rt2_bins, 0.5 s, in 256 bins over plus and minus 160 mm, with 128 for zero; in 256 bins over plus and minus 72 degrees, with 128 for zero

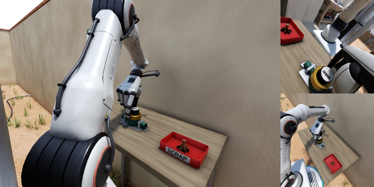R 407 275 847, -2 -2 -100, -86 -51 3, 43, tips 10 23 176, 20 110 178, 9 64 89, -14 61 80, -31 59 72. Camera 6 -232 1099, 65 73 -22, 76 -65 6

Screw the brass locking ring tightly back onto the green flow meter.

0 128 129 140 128 128 139 138 134 115 129 129 141 128 128 128 134 128 126 133 128 126 132
